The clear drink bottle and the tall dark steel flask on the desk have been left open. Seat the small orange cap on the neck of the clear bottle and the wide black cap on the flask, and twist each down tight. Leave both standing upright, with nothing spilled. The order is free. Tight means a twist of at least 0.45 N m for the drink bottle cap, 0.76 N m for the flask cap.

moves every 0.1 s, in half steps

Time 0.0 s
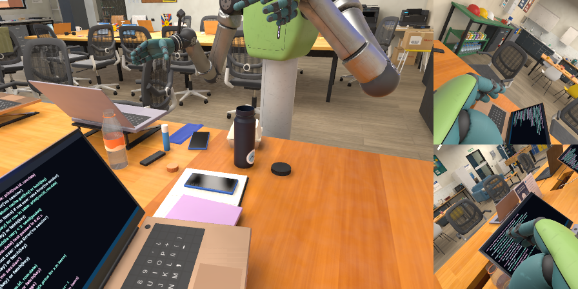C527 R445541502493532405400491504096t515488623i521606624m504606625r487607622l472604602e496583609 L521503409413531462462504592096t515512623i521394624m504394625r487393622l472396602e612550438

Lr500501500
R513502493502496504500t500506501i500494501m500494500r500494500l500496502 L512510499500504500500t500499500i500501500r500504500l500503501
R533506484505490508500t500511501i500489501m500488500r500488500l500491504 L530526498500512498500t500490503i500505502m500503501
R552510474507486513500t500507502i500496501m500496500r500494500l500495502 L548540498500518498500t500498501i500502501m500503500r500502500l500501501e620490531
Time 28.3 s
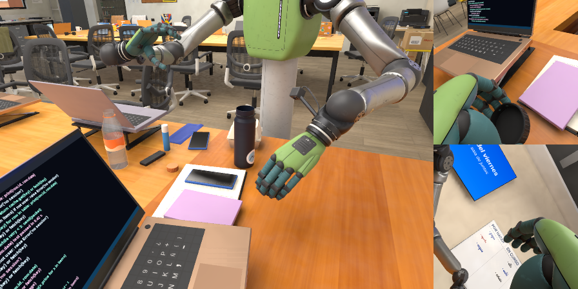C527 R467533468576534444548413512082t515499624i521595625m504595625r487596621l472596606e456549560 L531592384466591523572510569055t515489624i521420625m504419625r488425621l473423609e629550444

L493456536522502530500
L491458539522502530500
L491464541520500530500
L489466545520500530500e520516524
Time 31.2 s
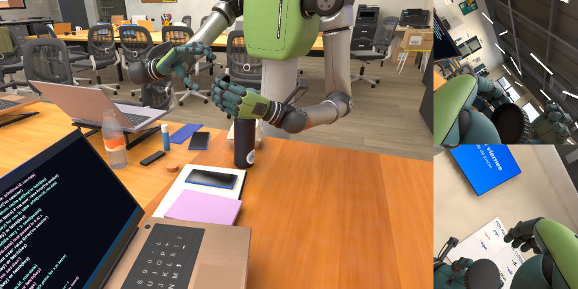C527 R493545450576534444548413512081t515499624i521595625m504595625r487596621l472596607e469556549 L507550439424466555550524583055t515489624i521420625m504419625r488425621l473423609e612587493

R521512482t500502500i500498500
R526514478m500498500
R528516478
R528514478i500501500
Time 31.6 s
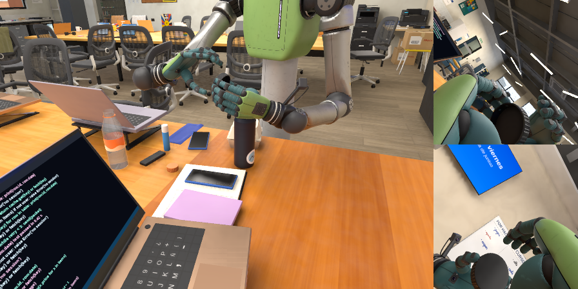C527 R498548445576534444548413512076t515502624i521592625m504593625r487593621l472594607e472556545 L507550439424466555550524583055t515489624i521420625m504419625r488425621l473423609e612587493

R528514480e511496485
R525512482
R517508485
R511504491
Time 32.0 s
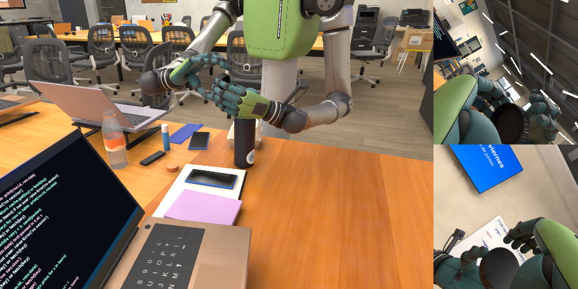C527 R503551441576534444548413512076t515501624i521593625m504593625r487593621l472594607e475555542 L507550439424466555550524583055t515489624i521420625m504419625r488425621l473423609e612587493

R506502496
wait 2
R500500500
Rt500504500i500497500m500497500r500497500l500498501
Rt500507500i500494500m500495500r500495500l500496502
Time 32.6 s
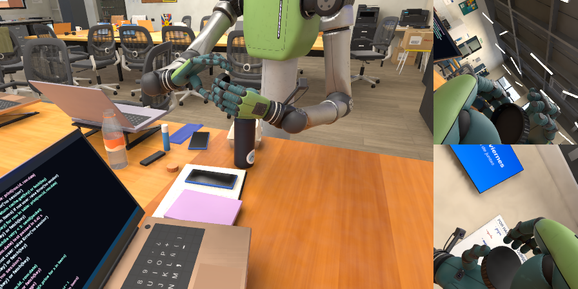C527 R504551441576534444548413512075t515502624i521592625m504592625r487593621l472594607e475555541 L507550439424466555550524583055t515489624i521420625m504419625r488425621l473423609e612587493

R500500500502500500500m500495500r500494500l500496502
Rt500506500i500494500m500495500r500495500l500496501
Rt500505500i500494500m500495500r500495500l500495501
Rt500505500i500495500m500495500r500495500l500497500
